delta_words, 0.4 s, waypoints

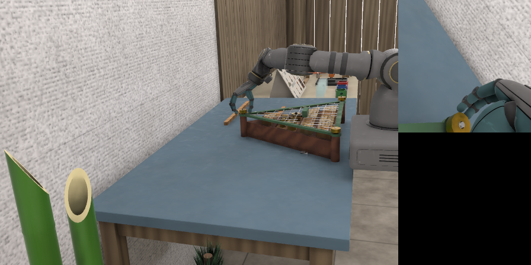R 137 388 1557, 0 100 0, -100 0 8, 38, tips 12 14 104, 20 65 106, 5 65 105. Base. Camera 491, -2 28 96, 100 8 0

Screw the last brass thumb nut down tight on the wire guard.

R right 2 up 1 away 1 ccw 21 open 1t500500500i500499500m500499500 B500500500
